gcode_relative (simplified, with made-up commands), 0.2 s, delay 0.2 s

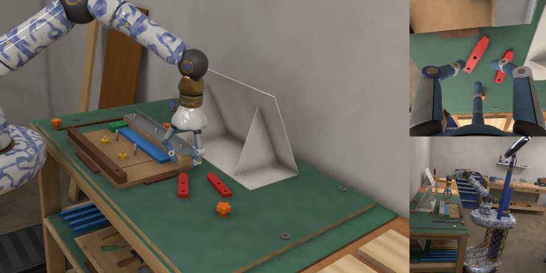R 477 -360 102, 0 -1 -100, 81 -58 0, 52, tips 0 -34 147, 29 17 147, -29 17 146. Base. Camera -131 -1149 593, 59 70 -39, 78 -62 8

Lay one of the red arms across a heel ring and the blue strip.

G91 G1 X-0.4 Y0.6 Z-26.6 A0.0 B0.0 C0.0 S52.3
